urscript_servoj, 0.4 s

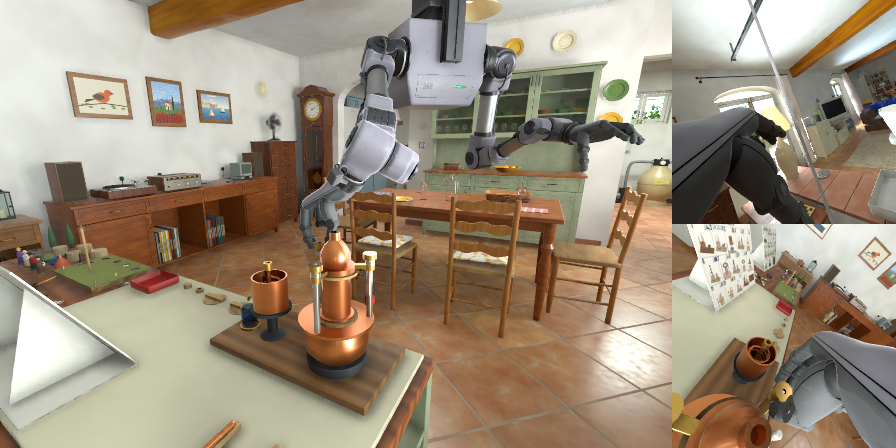R joints 42 16 39 -17 -105 128, 496 -520 263, 0 -1 -100, -79 -61 0, 22, tips 14 28 125, 22 65 126, 5 65 126, -11 40 65, -27 38 58. L joints -20 6 135 11 -35 12, 457 248 426, 66 -26 -71, -75 -13 -65, 96, tips 15 12 123, 26 -105 124, 5 -106 125, -16 -106 122, -40 -102 103. Torso joints 706. Base. Camera 1130 -641 467, -94 23 -25, 24 97 -1
servoj([0.7281, 0.2780, 0.6765, -0.2941, -1.8395, 2.2402]) # right
rq_move(196) # right
set_thumb([0.014, 0.028, 0.125]) # right
set_index([0.022, 0.065, 0.126]) # right
set_middle([0.005, 0.065, 0.126]) # right
set_ring([-0.011, 0.040, 0.065]) # right
set_little([-0.027, 0.038, 0.058]) # right
servoj([-0.3499, 0.1022, 2.3518, 0.1977, -0.6031, 0.2044]) # left
rq_move(0) # left
set_thumb([0.015, 0.012, 0.123]) # left
set_index([0.026, -0.105, 0.124]) # left
set_middle([0.005, -0.106, 0.125]) # left
set_ring([-0.016, -0.106, 0.122]) # left
set_little([-0.040, -0.102, 0.103]) # left
set_torso([0.706])
set_base([0.000, 0.000, 0.0000])

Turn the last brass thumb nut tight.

servoj([0.3958, 0.2975, 1.2019, -0.3723, -1.6327, 1.5929]) # right
rq_move(174) # right
set_thumb([0.015, 0.023, 0.125]) # right
set_index([0.023, 0.071, 0.126]) # right
set_middle([0.005, 0.070, 0.126]) # right
servoj([-0.3493, 0.1026, 2.3520, 0.1990, -0.6043, 0.2043]) # left
set_base([0.000, 0.000, 0.0001])
